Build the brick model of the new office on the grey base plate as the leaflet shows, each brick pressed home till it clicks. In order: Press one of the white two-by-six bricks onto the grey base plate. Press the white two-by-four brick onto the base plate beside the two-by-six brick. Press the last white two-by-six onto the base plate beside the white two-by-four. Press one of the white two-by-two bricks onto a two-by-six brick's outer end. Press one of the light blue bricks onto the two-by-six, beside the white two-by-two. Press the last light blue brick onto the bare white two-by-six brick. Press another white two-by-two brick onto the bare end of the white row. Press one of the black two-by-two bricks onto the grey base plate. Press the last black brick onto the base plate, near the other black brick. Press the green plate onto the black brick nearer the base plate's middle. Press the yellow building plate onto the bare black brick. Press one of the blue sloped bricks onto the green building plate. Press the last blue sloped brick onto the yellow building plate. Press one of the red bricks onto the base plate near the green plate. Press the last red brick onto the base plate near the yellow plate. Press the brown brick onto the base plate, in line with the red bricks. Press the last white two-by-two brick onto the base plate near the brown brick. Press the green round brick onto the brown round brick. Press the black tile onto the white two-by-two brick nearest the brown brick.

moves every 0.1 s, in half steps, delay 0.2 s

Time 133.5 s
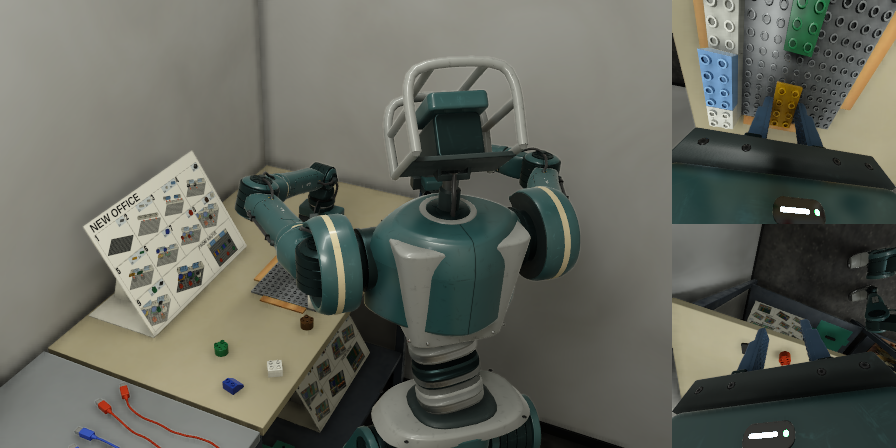C531 R564750673500600500517500401046e622693625 L494767652500600500410500543031e460691588

hold
L499504497
hold
L500504496
hold
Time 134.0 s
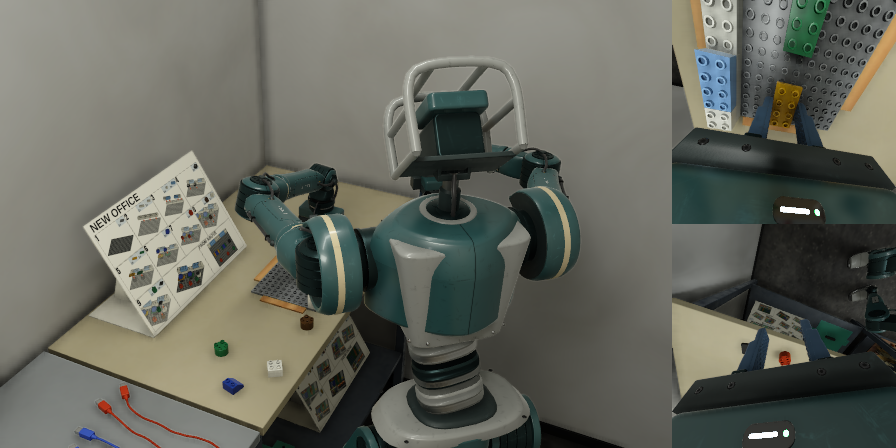C531 R564750673500600500517500401046e622693625 L494768652500600500410500543031e460691588

L501504498
L500504500498500499500
L500508500
L500510500
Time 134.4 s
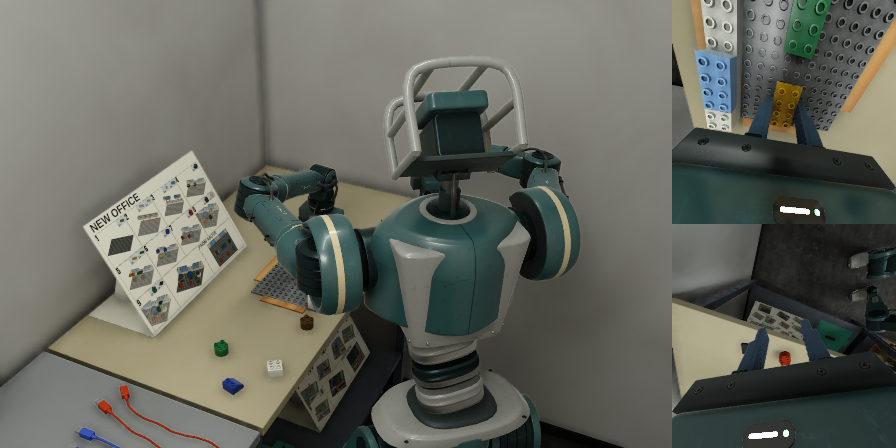C531 R564750673500600500517500401046e622693625 L494768652500600500409500542031e460692588

L500516500
L500522500
L500524500
L500524500
